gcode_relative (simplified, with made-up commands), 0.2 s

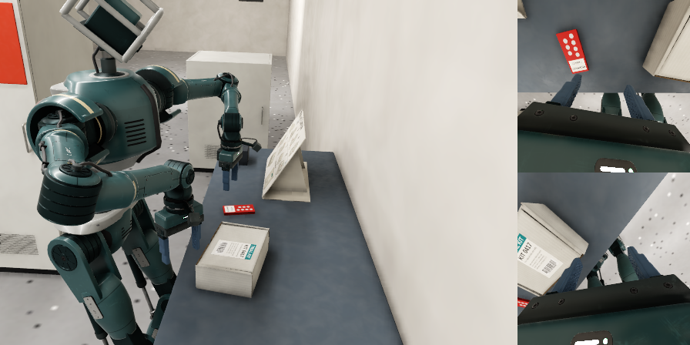R 302 -185 156, 1 0 -100, -50 -87 0, 80. L 294 234 160, -1 0 -100, -1 -100 0, 76. Base. Camera 679 -975 753, -21 89 -40, 97 25 4

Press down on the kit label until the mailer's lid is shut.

T1 G91 G1 X-3.8 Y-23.8 Z3.7 A0.2 B0.5 C13.8 S80.4
